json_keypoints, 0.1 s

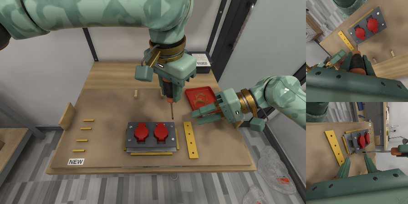R 401 -146 124, -1 82 -57, -1 57 82, 42. L 412 -49 224, 1 -14 -99, 72 68 -10, 31. Base. Head 0 50. Camera 151 0 500, 64 0 -77, 0 -100 0
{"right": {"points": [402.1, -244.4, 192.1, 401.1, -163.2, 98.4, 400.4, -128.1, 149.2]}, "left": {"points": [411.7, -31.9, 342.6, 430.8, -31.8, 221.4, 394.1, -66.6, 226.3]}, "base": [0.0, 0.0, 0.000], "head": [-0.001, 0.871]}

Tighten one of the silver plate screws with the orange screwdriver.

{"right": {"points": [401.6, -243.6, 188.0, 401.0, -162.8, 94.1, 400.0, -127.5, 144.8]}, "left": {"points": [403.3, -55.5, 343.0, 412.0, -54.8, 222.9, 395.4, -66.1, 223.3]}, "base": [-0.1, 0.1, 0.000]}
